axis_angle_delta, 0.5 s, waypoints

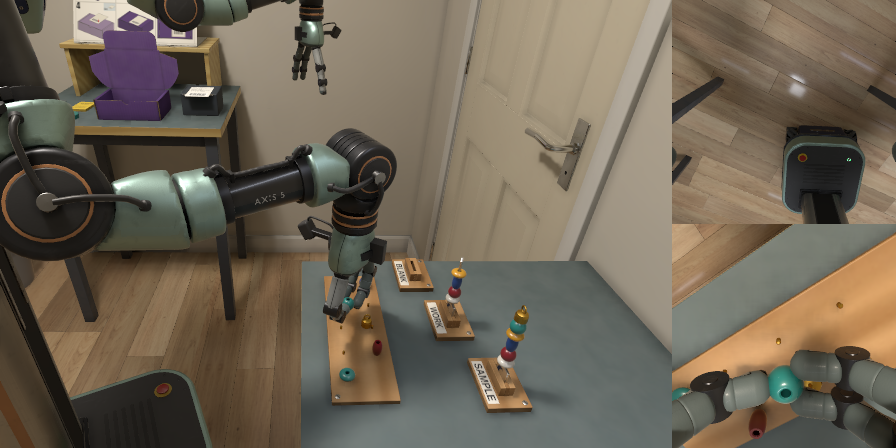R 418 -412 49, 0 0 -100, 80 60 0, 9, tips 0 -15 129, 12 12 130, -12 10 131. L 656 237 208, 0 0 -100, 0 -100 0, 126, tips 0 75 145, 12 -74 147, -12 -74 147. Base. Camera 154 -836 502, 42 74 -52, 88 -46 4

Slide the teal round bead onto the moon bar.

right position: 11.2 -3.8 8.8; rotation: 0.64 0.73 -0.22 0.2; gripper: 0.0; thumb: 0.0 0.4 -0.2; index: 0.0 -0.2 -0.1; middle: 0.0 -0.3 -0.1
left position: 0.1 0.0 -0.1; rotation: 0.58 0.81 0.01 0.1
base: 0.0 0.0 0.0
